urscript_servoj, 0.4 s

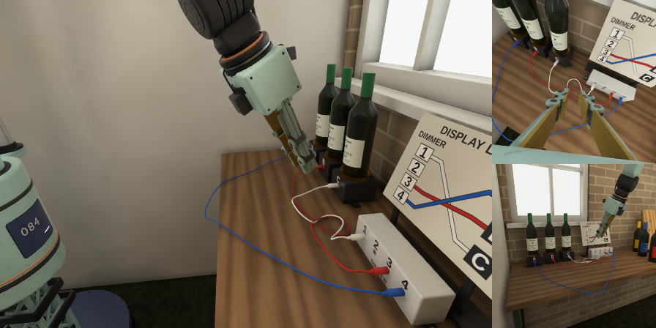R joints 14 34 111 -123 -18 -86, 867 -117 227, 45 16 -88, 34 -94 0, 28. Torso joints 144. Camera 724 -607 466, 4 90 -44, 100 -7 -6
servoj([0.2447, 0.5944, 1.9426, -2.1430, -0.3203, -1.5033])
rq_move(215)
set_torso([0.144])

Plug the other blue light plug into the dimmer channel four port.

halt
